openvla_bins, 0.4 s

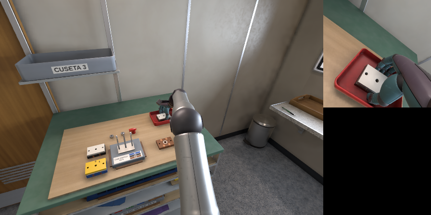R 13 57 996, -10 84 53, -41 -52 75, 54, tips 14 10 124, 21 79 126, 4 79 126, -12 78 122, -28 75 110. Base. Camera 625, 0 -84 -55

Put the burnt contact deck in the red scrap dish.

128 128 128 128 128 128 174 128 120 128 128 133 128 128 134 128 128 134 128 128 133 128 128 128 128
